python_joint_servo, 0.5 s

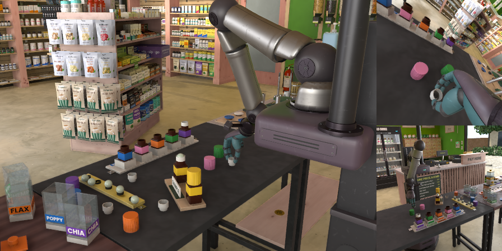R joints 9 69 -22 119 -19 -46 30, 421 -181 38, 0 0 -100, 93 -37 0, 25, tips 16 27 124, 23 67 125, 6 66 125, -10 40 64, -21 39 57. Torso joints 832. Base. Camera -285 916 582, 62 -73 -30, -76 -65 0
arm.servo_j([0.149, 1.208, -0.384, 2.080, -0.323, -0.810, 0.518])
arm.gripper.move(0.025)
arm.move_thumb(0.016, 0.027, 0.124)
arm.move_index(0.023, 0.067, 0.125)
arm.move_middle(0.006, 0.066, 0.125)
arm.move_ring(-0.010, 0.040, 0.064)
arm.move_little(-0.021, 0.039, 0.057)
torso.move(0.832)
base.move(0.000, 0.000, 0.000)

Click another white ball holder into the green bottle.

arm.servo_j([0.168, 1.030, -0.288, 1.833, -0.513, -0.417, 0.625])
arm.gripper.move(0.009)
arm.move_thumb(0.016, 0.037, 0.122)
arm.move_index(0.023, 0.061, 0.124)
arm.move_middle(0.007, 0.060, 0.123)
arm.move_ring(-0.010, 0.040, 0.059)
arm.move_little(-0.021, 0.039, 0.054)
